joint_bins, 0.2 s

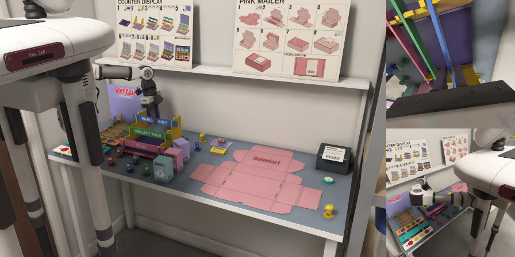R joints -60 99 99 98 73 74 55, 756 66 134, 0 -17 -98, 100 0 0, 18. Torso joints 677. Base. Camera -439 -775 737, 80 43 -41, 46 -89 -4

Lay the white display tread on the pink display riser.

125 132 123 128 123 133 130 43 128 128 128 128
